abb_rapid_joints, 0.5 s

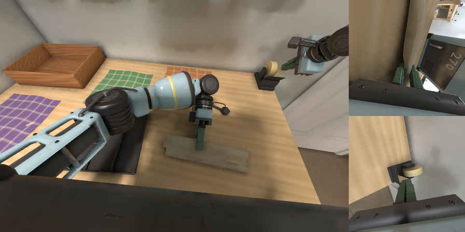R joints 122 57 -85 85 69 -63 -55, 694 -404 137, 61 -3 -79, 79 -4 61, 2. L joints 104 -7 -88 56 126 -112 -23, 373 -64 26, -86 5 -51, -51 3 86, 15. Torso joints 342. Base. Head 5 55. Camera 207 6 432, 57 5 -82, 9 -100 0
T_ROB_R: MoveAbsJ [121.6,56.8,-85.3,84.6,69.2,-62.7,-55.3], vmax, fine, tool0;
T_ROB_R: g_MoveTo 1.5;
T_ROB_L: MoveAbsJ [103.6,-6.6,-87.5,55.5,125.9,-112.3,-22.6], vmax, fine, tool0;
T_ROB_L: g_MoveTo 15.4;
Set_torso [342.5];
Set_base [0.0,0.0,0.0];
Set_head [5.0,55.0];

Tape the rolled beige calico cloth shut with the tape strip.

T_ROB_R: MoveAbsJ [122.6,56.1,-84.6,83.4,70.0,-64.0,-56.4], vmax, fine, tool0;
T_ROB_R: g_MoveTo 0.0;
T_ROB_L: MoveAbsJ [103.6,-6.7,-87.5,55.5,125.9,-112.3,-22.6], vmax, fine, tool0;
T_ROB_L: g_MoveTo 14.3;
Set_base [-0.1,0.0,0.0];
